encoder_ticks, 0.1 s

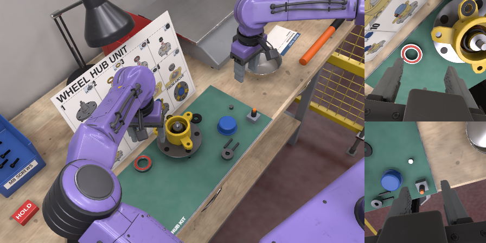R joints 119 39 60 89 -38 -97 64, 551 -206 159, 0 0 -100, 13 -99 0, 49. L joints 123 24 49 86 -33 -82 29, 556 134 126, 1 -1 -100, -63 -78 0, 67. Torso joints 790. Base. Camera 40 319 888, 52 -30 -80, -57 -82 -7
3405,2494,2733,3064,1615,945,2778,49,3443,2319,2606,3025,1674,1119,2383,67,790,0,0,2048

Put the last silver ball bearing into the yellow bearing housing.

3405,2494,2733,3063,1616,945,2777,49,3407,2361,2578,3042,1613,1172,2352,67,790,0,0,2048
